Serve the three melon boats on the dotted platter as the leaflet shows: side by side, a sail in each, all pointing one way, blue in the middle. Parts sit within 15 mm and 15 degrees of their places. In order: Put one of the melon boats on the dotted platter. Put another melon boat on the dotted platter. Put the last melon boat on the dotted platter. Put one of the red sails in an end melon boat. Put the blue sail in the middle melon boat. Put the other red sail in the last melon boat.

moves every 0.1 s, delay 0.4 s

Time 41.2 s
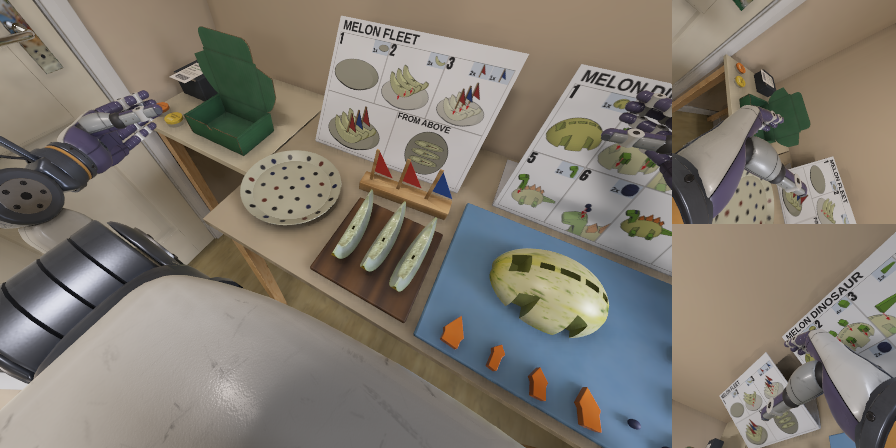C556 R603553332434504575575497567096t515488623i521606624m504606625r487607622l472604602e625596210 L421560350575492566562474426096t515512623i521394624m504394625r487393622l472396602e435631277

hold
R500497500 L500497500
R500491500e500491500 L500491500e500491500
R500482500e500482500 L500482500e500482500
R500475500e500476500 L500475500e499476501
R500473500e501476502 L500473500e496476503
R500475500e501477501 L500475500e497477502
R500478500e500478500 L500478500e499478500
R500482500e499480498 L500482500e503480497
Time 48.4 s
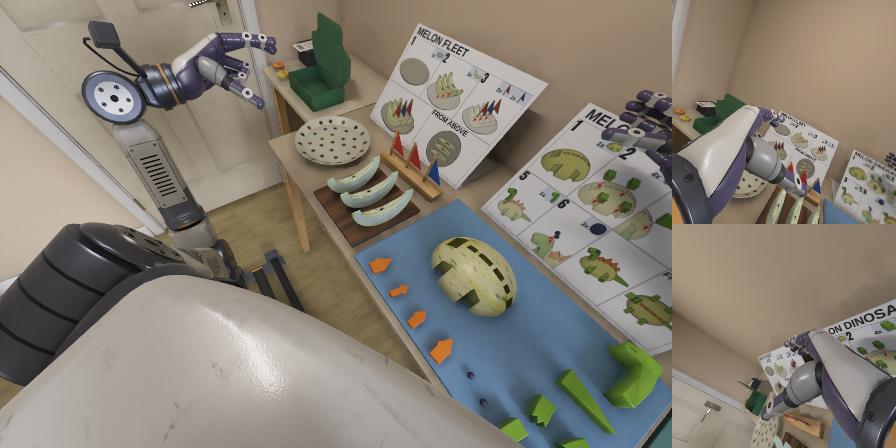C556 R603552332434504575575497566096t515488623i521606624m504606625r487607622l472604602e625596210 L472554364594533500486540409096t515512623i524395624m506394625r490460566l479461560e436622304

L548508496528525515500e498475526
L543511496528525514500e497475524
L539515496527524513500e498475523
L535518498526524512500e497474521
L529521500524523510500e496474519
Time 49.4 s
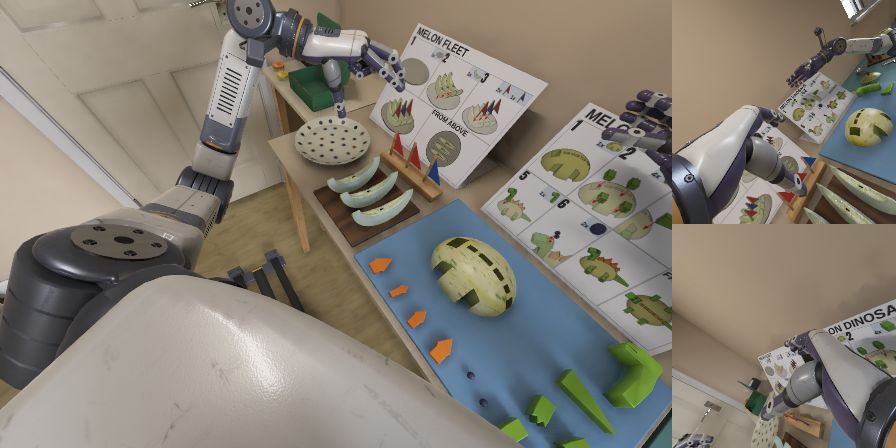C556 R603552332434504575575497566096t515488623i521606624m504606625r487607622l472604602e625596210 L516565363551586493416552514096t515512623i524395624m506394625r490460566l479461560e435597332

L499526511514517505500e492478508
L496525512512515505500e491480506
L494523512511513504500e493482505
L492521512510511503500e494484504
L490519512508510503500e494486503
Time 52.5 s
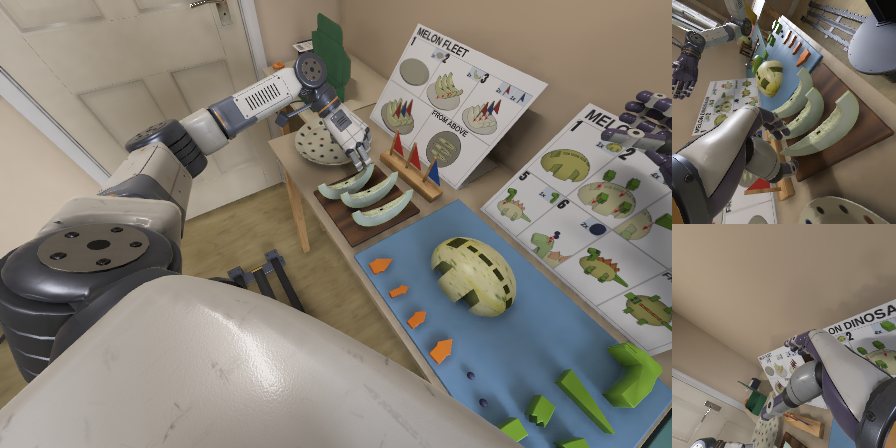C556 R603553332434504575575497567096t515488623i521606624m504606625r487607622l472604602e625596210 L512614378534592518443504582040t515481624i524426626m506425625r490460566l479461560e425577339

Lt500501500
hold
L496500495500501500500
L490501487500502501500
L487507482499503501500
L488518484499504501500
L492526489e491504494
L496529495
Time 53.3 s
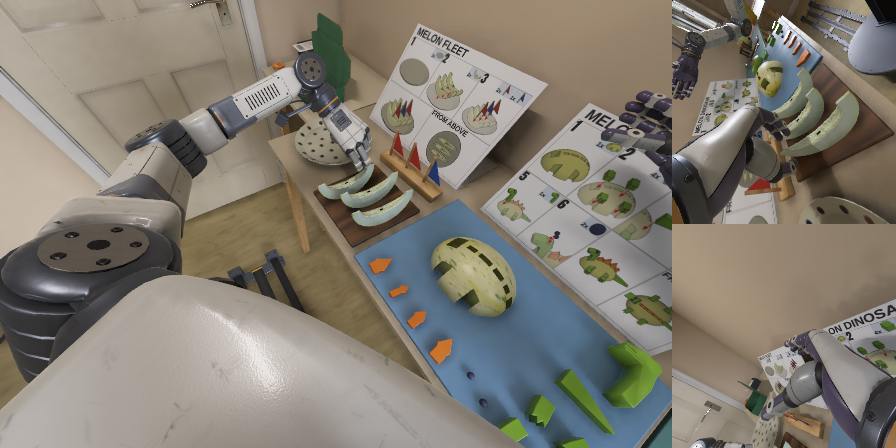C556 R603553332434504575575497567096t515488623i521606624m504606625r487607622l472604602e625596210 L512614378534592518443504582038t515480624i524426625m506427625r490460566l479461560e425577338

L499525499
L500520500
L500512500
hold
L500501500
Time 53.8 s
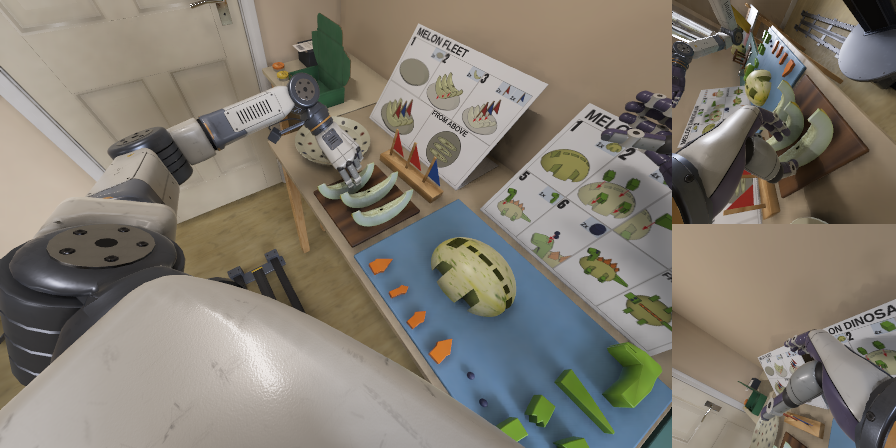C556 R603553332434504575575497567096t515488623i521606624m504606625r487607622l472604602e625596210 L507623371533593516447504585038t515480624i524426625m506427625r490460566l479461560e419579335

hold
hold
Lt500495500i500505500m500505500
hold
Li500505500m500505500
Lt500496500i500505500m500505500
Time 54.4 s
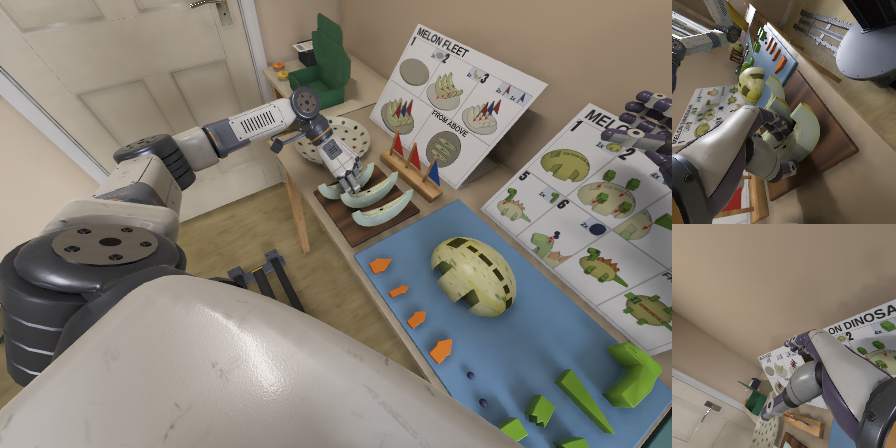C556 R603553332434504575575497567096t515488623i521606624m504606625r487607622l472604602e625596210 L507629371533593516447504585038t515480624i524426625m506427625r490460566l479461560e420581335

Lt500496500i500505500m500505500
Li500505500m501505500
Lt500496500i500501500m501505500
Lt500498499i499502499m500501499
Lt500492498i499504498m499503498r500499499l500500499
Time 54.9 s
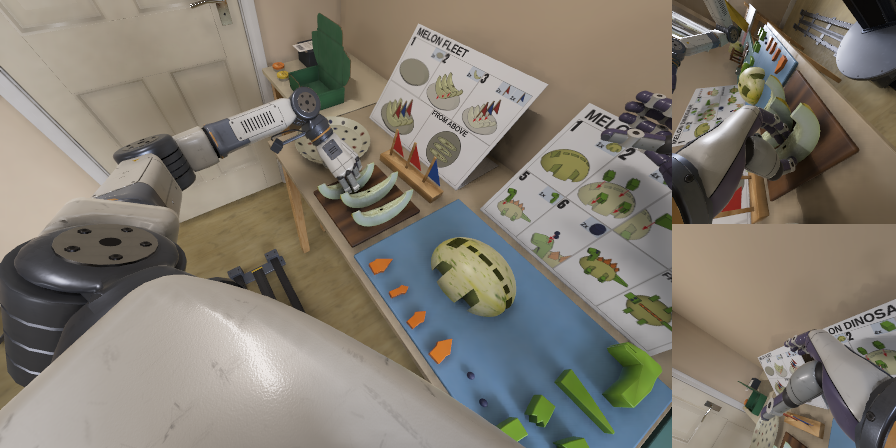C556 R603553332434504575575497567096t515488623i521606624m504606625r487607622l472604602e625596210 L507629371533593516447504585026t515474624i524433626m506433625r490460566l479461560e420581335

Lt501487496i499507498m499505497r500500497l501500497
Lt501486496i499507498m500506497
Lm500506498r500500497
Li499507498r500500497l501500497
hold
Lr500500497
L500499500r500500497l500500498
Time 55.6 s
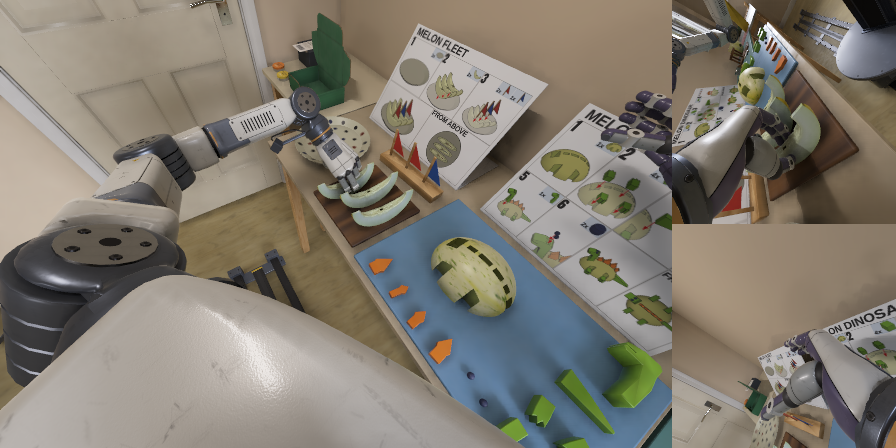C556 R603553332434504575575497567096t515488623i521606624m504606625r487607622l472604602e625596210 L507629371533593516447504585020t515472624i524435625m506436625r490460563l479461557e420581334

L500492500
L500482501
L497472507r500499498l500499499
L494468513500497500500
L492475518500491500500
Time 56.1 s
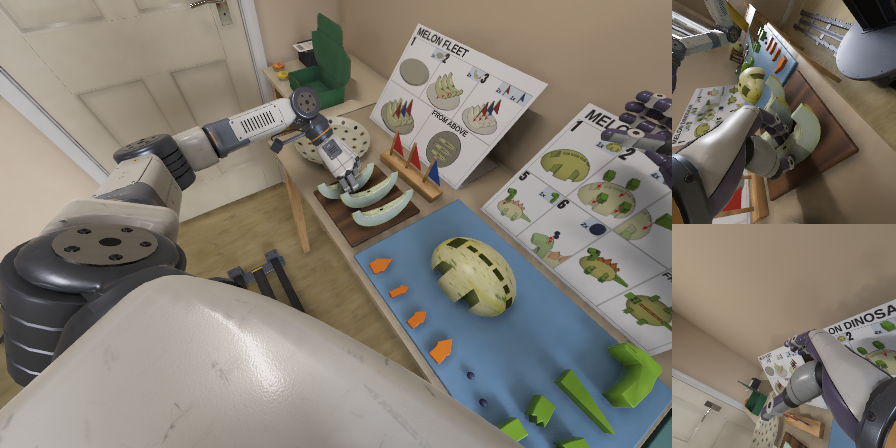C556 R603553332434504575575497567096t515488623i521606624m504606625r487607622l472604602e625596210 L507629371533593516447504585020t515471624i523435625m506436625r490460559l479461554e420581334

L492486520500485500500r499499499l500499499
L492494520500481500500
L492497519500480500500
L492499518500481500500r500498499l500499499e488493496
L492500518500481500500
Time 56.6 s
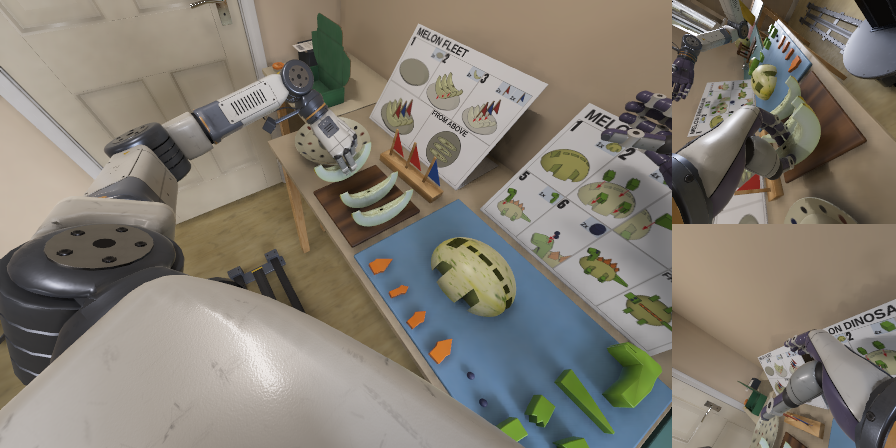C556 R603553332434504575575497567096t515488623i521606624m504606625r487607622l472604602e625596210 L505616377532593519440504580020t515471624i524435625m506436625r491460557l479460552e419577336

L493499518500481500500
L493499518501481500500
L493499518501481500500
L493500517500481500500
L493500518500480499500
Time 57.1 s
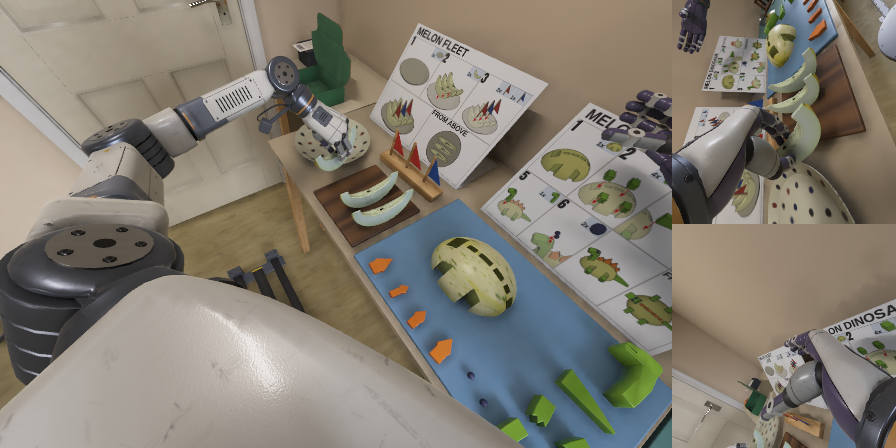C556 R603552332434504575575497567096t515488623i521606624m504606625r487607622l472604602e625596210 L500615387523593528416504555020t515471624i524435625m506436625r490457556l478458551e413574334

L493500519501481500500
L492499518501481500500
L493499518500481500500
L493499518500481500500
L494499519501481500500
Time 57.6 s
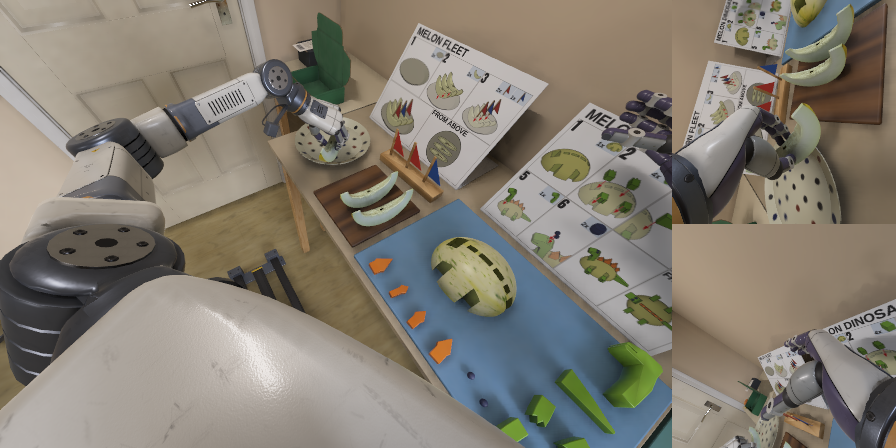C556 R603552332434504575575497567096t515488623i521606624m504606625r487607622l472604602e625596210 L496615397512593534403505522020t515471624i524435625m506436625r490457556l478458551e410572332

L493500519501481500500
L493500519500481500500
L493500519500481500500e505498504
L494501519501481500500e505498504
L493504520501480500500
